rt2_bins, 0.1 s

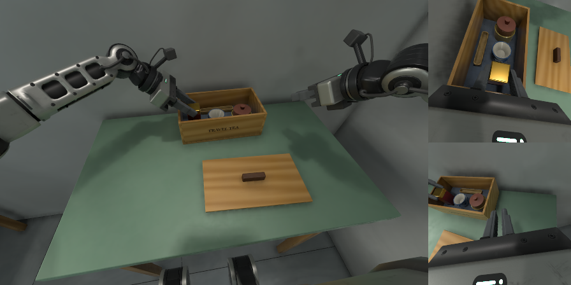R 473 -295 158, 71 29 -64, 37 -93 0, 10. L 543 -7 99, 1 -71 -71, -100 -1 0, 40. Base. Head -9 49. Camera 117 -12 417, 65 -10 -75, -15 -99 0

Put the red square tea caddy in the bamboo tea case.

0 128 128 128 128 128 128 232 128 128 126 128 129 127 181 128 128 128 128 128
